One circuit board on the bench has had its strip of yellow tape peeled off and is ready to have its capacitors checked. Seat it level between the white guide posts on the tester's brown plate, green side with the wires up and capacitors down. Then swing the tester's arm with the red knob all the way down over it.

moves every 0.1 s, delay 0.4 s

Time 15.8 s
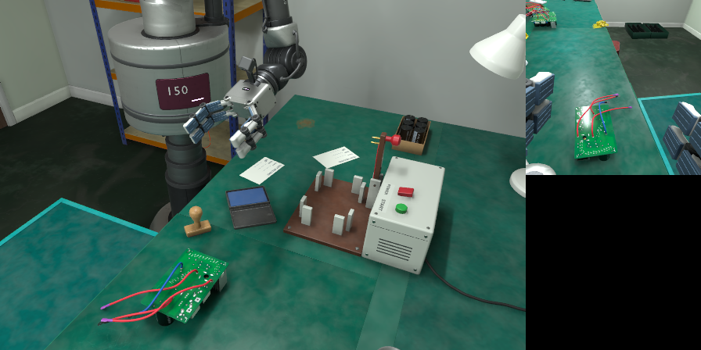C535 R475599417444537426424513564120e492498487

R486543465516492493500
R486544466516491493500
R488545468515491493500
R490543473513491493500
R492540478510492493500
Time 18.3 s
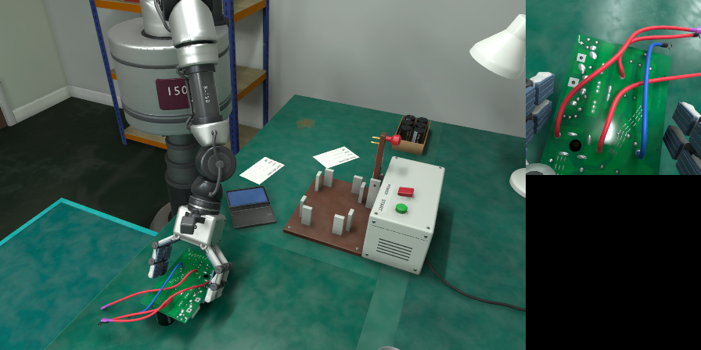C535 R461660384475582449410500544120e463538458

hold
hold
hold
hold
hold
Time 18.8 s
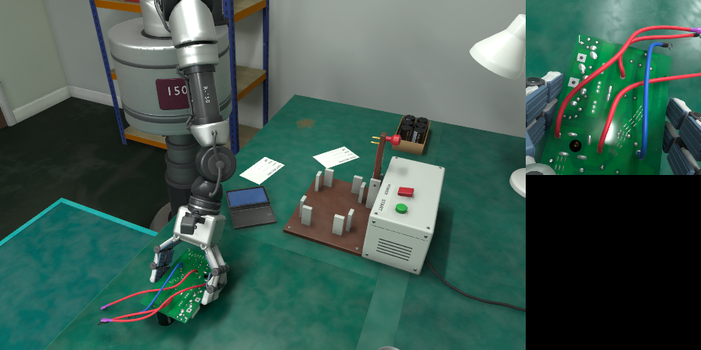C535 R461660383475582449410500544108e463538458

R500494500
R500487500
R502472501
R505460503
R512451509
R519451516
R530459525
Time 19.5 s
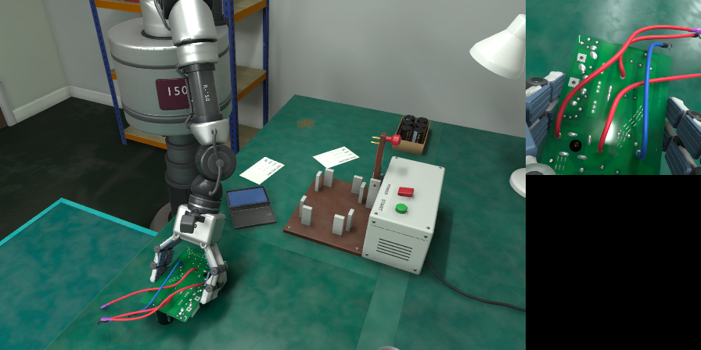C535 R461658384475582449410500543105e463536458

R538470532
R543484536
R546492537
R546498538
R546499538
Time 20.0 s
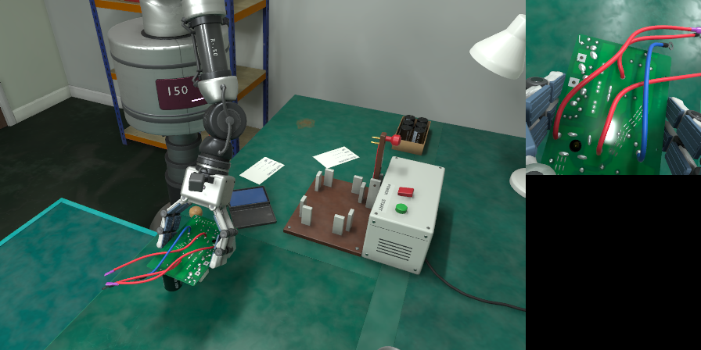C535 R466640388475582448410500543105e468516463

R546499538
R546499538
R545499538
R545499537500499500500
R546500538
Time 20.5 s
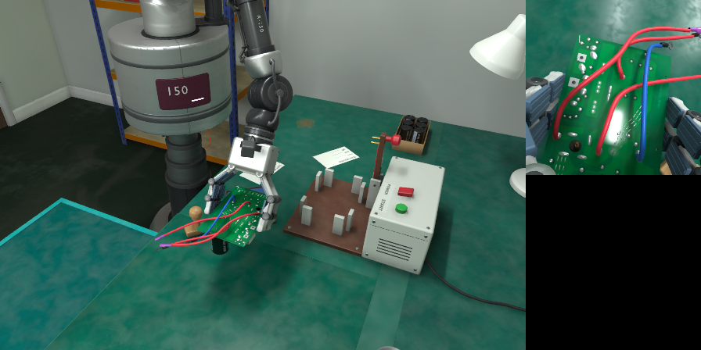C535 R490634407475582448410500544105e483509474

R546500538
R545499538
R545499538
R545500538
R545502537
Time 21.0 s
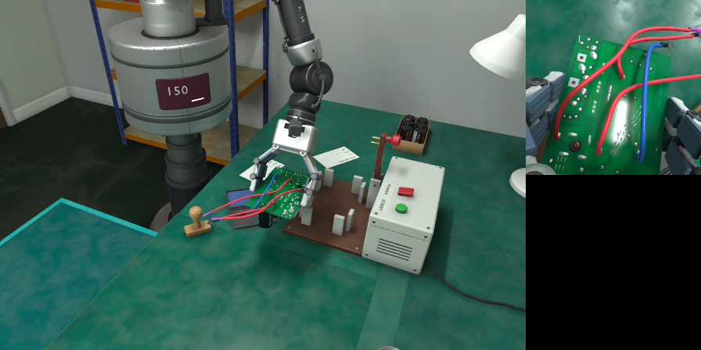C535 R510634424475582448410500543105e498510487

R541507533
R533512527
R521514517
R511512509
R502507503
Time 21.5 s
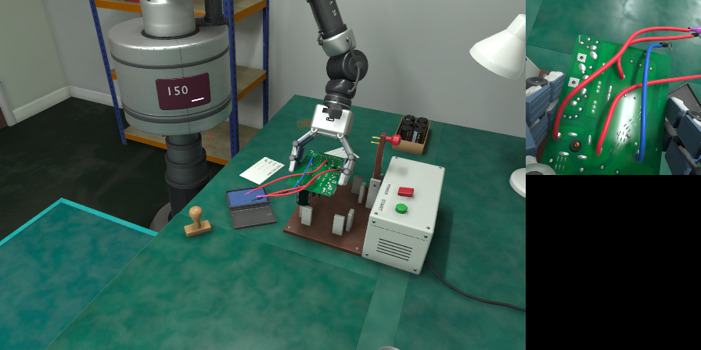C535 R532634443475582448410500543105e510514501

hold
hold
hold
R500499500
R500501500
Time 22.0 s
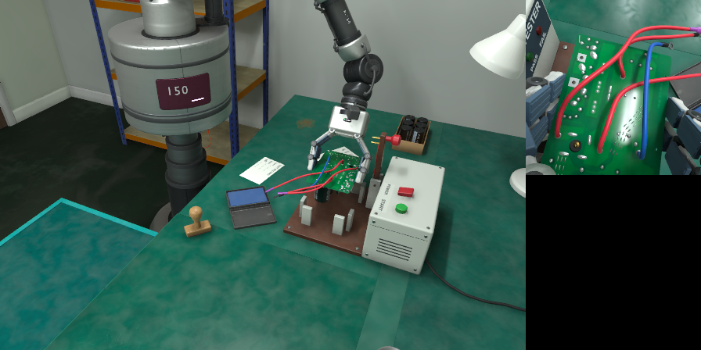C535 R544640453475582448410500543105e515522507

R500504499
R500509499
R501514499501499499500
R501518500
R500519501
R500519501
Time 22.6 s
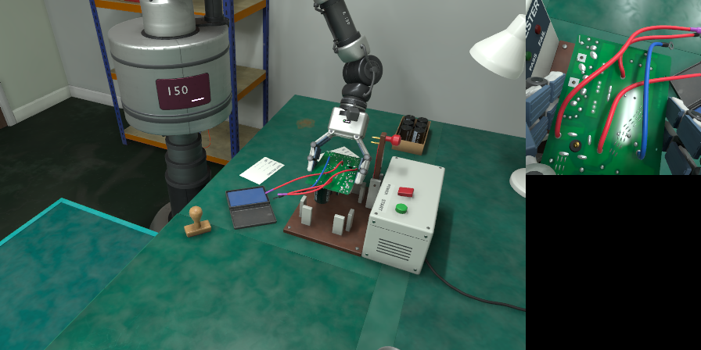C535 R544641453475582448410500543105e515523507

R500519501
R500517500
R500513500
R500510500
R500507501
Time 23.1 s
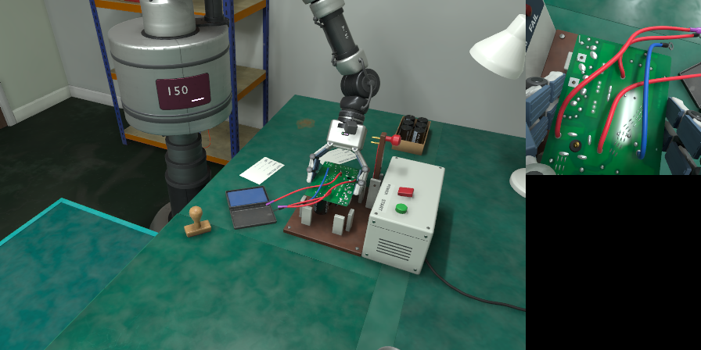C535 R545650453476582449409500542105e516530506

R500505501
hold
hold
hold
R500501500500500500510
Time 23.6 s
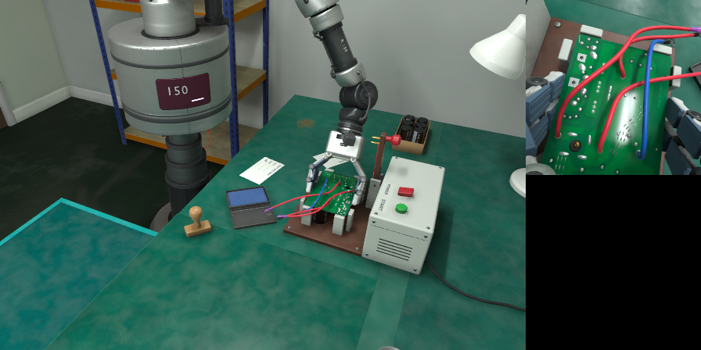C535 R544657453476582449409500542105e516537506

R500501500500500500507
hold
hold
R499498500
R499492500
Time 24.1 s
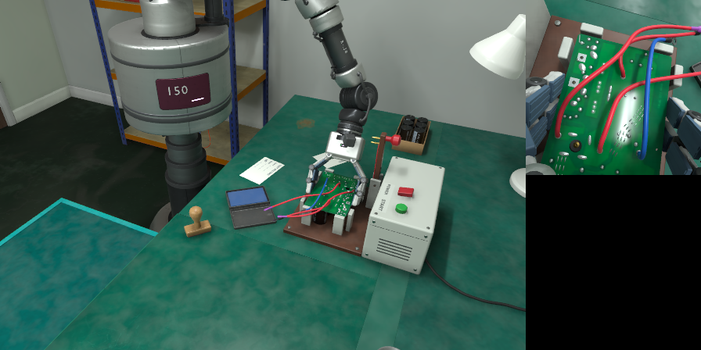C535 R545657453476582449409500542107e516538506

R499483500
R500473500
R499472500
R499478500
R499487500
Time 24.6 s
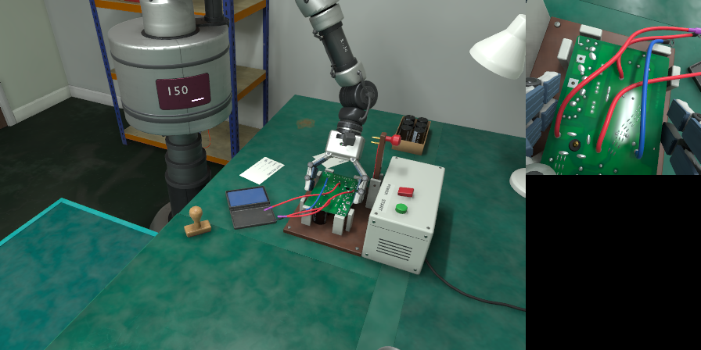C535 R544655453476582449409500542112e516537506

R500494500
hold
hold
hold
R500498501500502498500
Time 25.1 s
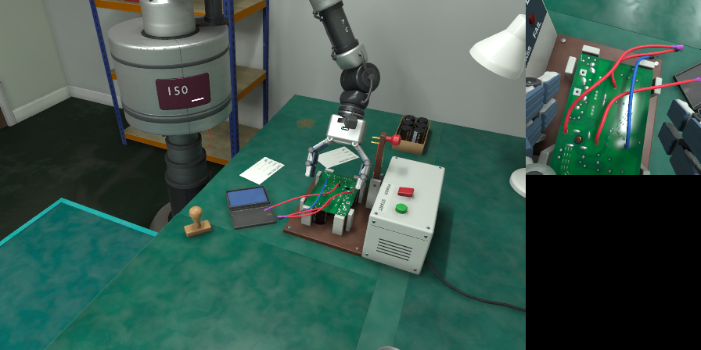C535 R544645453476582449409500542112e515526506

R499495501501503497500
R498491501502506493500
R497487502503509491495
R497483503503512488500
R498481504504514487487
R498481504505515485500
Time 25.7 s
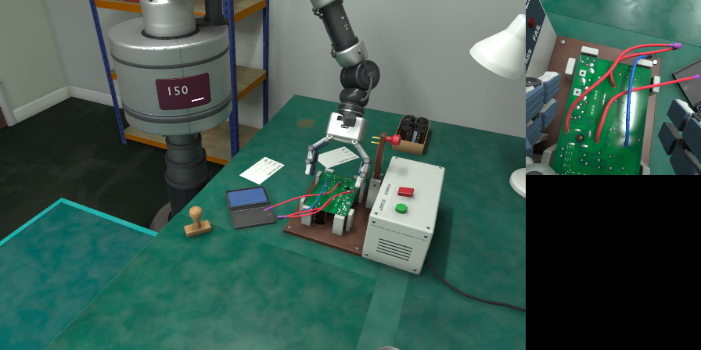C535 R544644453477583450411502545112e515524506

R498481504505514486484
R499480505504514486500
R500480505504514486484
R502480505505514486500
R503481505505514486484
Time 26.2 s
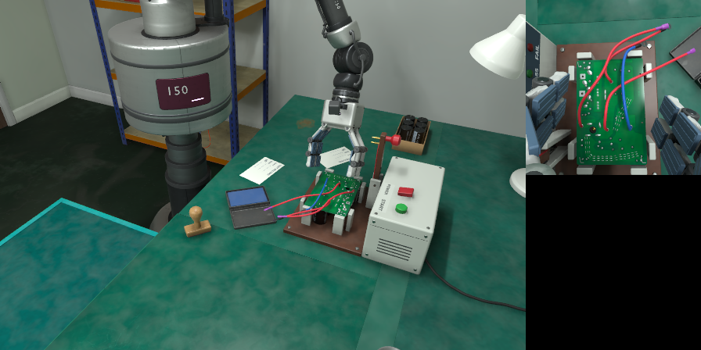C535 R543635455486590459425517564096e510511503

R505481505504514485500
R506482506504514486486
R508482506504514486500
R510483506505514486491
R512485506505514485500
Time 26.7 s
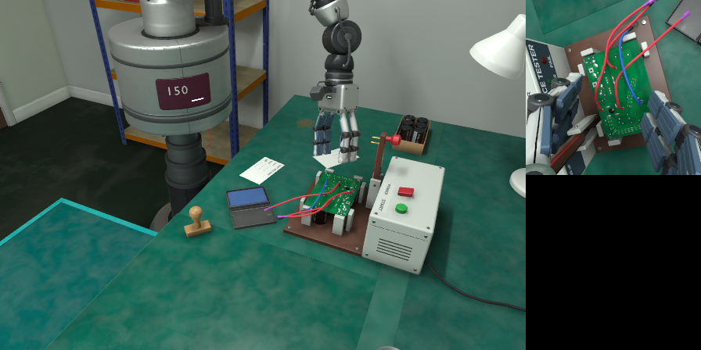C535 R543625457501595468448528581071e503498502

R514485506505514485500
R515487506505514486500
R517489505505514486500
R518491504505513486500
R520493502505513485500
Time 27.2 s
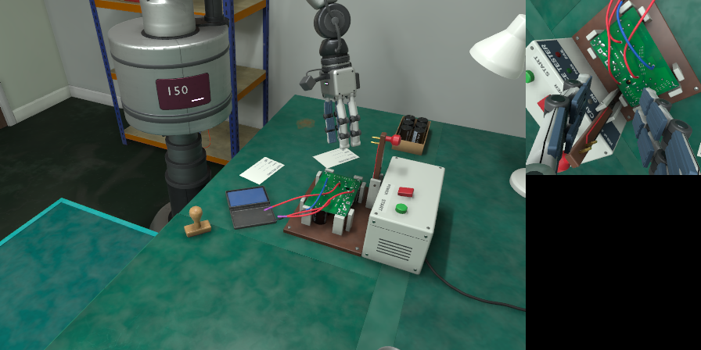C535 R548617460518595473477531592056e498489503

R520495500505514485500
R520498499506514486500
R521500497506514486500
R521502496506513486500
R521505494506513485500
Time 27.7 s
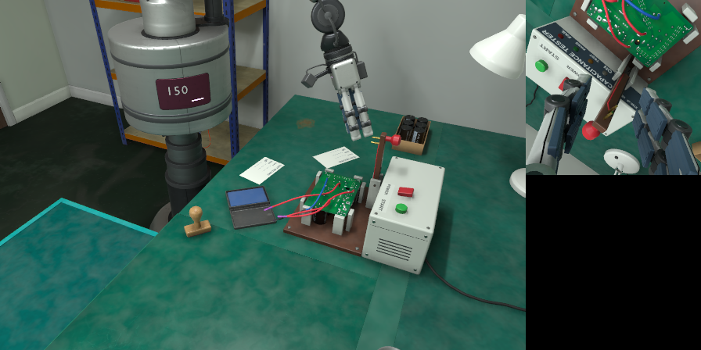C535 R557612462534590474507525597056e496486504

R522507493506512486500
R523508491505510488500
R523509490503508491500
R519509491502505495500
R514506493
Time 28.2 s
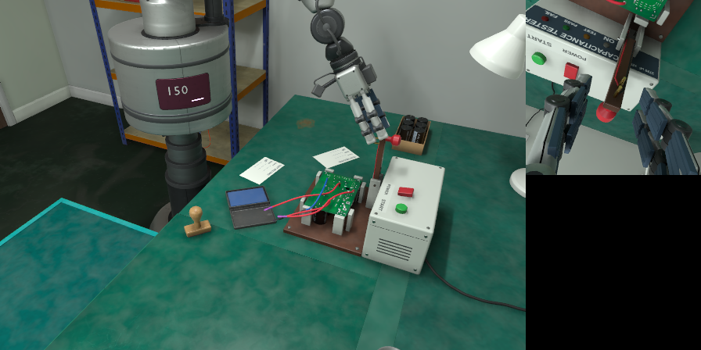C535 R567612460548584474531512594056e498490502

R507503496500501499500
hold
hold
R500500501500500500463
R500500500
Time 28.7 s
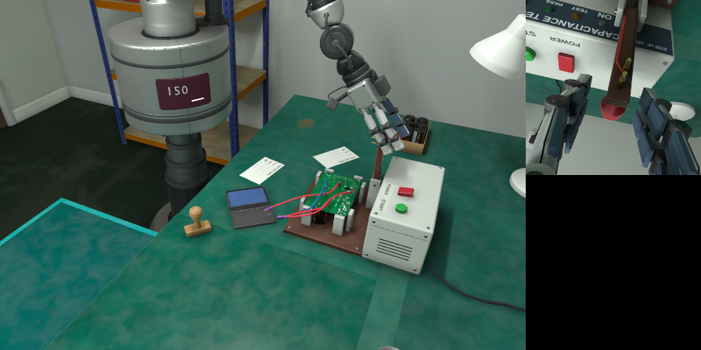C535 R576616456555579472543501590056e502498500

hold
hold
hold
hold
hold
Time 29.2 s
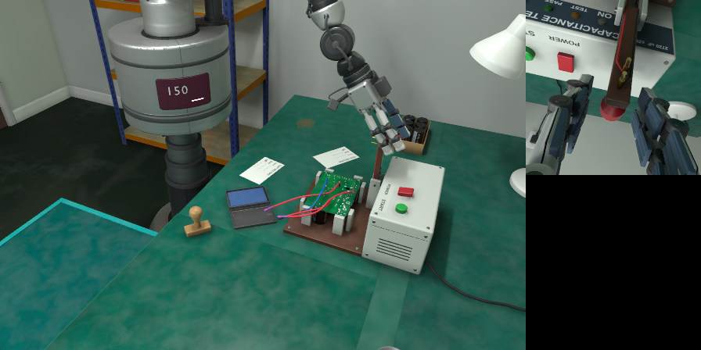C535 R577617456555578472544501590049e502499500

hold
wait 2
R497499502500500500490
R493499504
R485498507501499501500
R478499511502499502500
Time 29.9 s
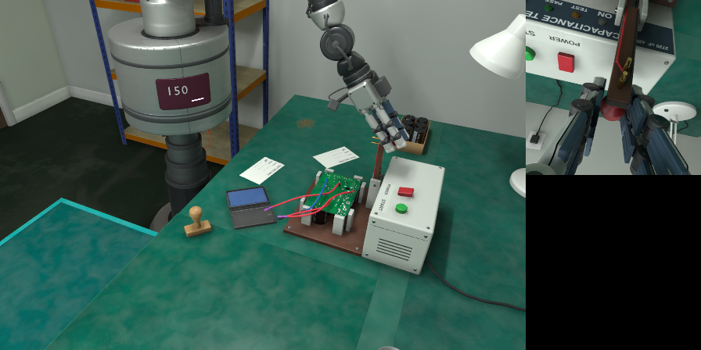C535 R577617456555578472544501590025e502499499

R471501514502499503500
R467505516502499504500
R466511516503500504500
R466516516503500504500
R467522516
